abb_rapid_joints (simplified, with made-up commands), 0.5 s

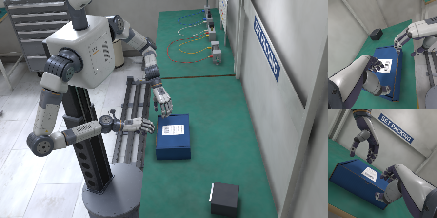R joints -13 38 -54 119 116 31 -95, 348 -40 925, 51 33 -80, 73 33 60, 47, tips 15 17 124, 21 77 126, 4 80 125, -13 77 122, -28 80 110. L joints 11 46 -51 129 24 -58 33, 365 88 951, -4 -14 -99, -83 55 -4, 60, tips 15 -9 124, 21 -84 126, 4 -85 125, -12 -84 122, -27 -86 109. Torso joints 860. Base. Camera 994 -1134 2064, -35 70 -62, 92 39 -7
T_ROB_R: MoveAbsJ [-12.7,37.8,-53.7,119.2,116.4,31.4,-94.6], v10, fine, tool0;
T_ROB_R: g_MoveTo 46.7;
T_ROB_R: Set_thumb [15.1,16.9,124.2];
T_ROB_R: Set_index [21.2,76.8,125.5];
T_ROB_R: Set_middle [3.7,80.3,125.3];
T_ROB_R: Set_ring [-12.7,77.1,121.5];
T_ROB_R: Set_little [-27.8,79.5,109.6];
T_ROB_L: MoveAbsJ [11.3,46.2,-50.8,129.2,23.6,-57.7,33.3], v10, fine, tool0;
T_ROB_L: g_MoveTo 60.3;
T_ROB_L: Set_thumb [15.1,-9.2,124.4];
T_ROB_L: Set_index [20.9,-84.3,125.5];
T_ROB_L: Set_middle [4.0,-84.7,125.4];
T_ROB_L: Set_ring [-12.1,-84.2,121.9];
T_ROB_L: Set_little [-27.5,-86.1,108.9];
Set_torso [860.2];
Set_base [0.0,0.0,0.0];

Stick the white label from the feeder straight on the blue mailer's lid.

T_ROB_R: MoveAbsJ [11.2,63.4,-61.6,129.1,153.3,20.8,-95.4], v300, fine, tool0;
T_ROB_R: g_MoveTo 45.5;
T_ROB_R: Set_thumb [15.2,16.5,123.8];
T_ROB_R: Set_index [21.5,76.7,124.9];
T_ROB_R: Set_middle [3.6,77.5,125.0];
T_ROB_R: Set_ring [-12.6,76.7,121.4];
T_ROB_R: Set_little [-28.0,79.7,109.6];
T_ROB_L: MoveAbsJ [-18.0,65.8,-31.1,139.6,1.6,-32.5,59.9], v300, fine, tool0;
T_ROB_L: Set_thumb [15.2,-9.7,124.3];
T_ROB_L: Set_index [20.9,-84.5,125.5];
T_ROB_L: Set_middle [3.5,-84.1,125.0];
T_ROB_L: Set_ring [-12.1,-84.4,121.9];
T_ROB_L: Set_little [-27.5,-86.6,108.9];
Set_base [0.0,0.1,0.0];
